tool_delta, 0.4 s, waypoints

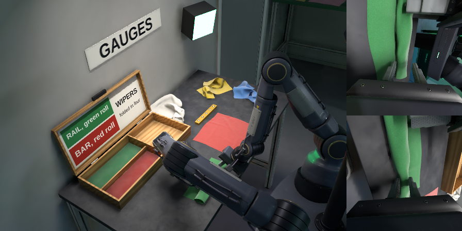R 136 1041 944, -45 84 31, -69 -55 47, 22. L 40 1024 854, 61 67 -41, 56 -74 -37, 41. Base. Camera 1068, -4 62 79, 100 7 0

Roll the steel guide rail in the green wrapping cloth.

R500499506527500500494 L500506488524500500502 B500500500
